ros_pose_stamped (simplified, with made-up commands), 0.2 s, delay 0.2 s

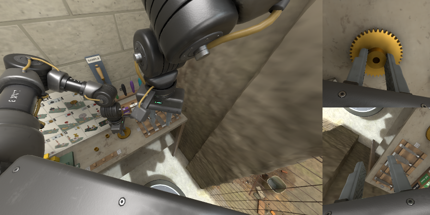R 315 59 336, 0 0 -100, 0 100 0, 36. L 391 313 24, 0 0 -100, -97 -26 0, 28. Base. Camera 126 16 622, 64 14 -76, 21 -98 0
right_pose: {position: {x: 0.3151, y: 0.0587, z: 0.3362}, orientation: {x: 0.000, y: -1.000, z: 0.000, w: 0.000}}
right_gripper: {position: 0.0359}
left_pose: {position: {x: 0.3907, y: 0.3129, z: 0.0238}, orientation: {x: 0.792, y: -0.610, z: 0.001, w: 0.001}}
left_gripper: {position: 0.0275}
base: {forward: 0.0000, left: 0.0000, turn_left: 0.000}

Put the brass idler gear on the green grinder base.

right_pose: {position: {x: 0.3155, y: 0.0591, z: 0.3359}, orientation: {x: -0.067, y: -0.998, z: 0.001, w: 0.000}}
left_pose: {position: {x: 0.3907, y: 0.3131, z: 0.0405}, orientation: {x: 0.792, y: -0.610, z: 0.001, w: 0.000}}
left_gripper: {position: 0.0003}
base: {forward: 0.0002, left: 0.0000, turn_left: 0.000}
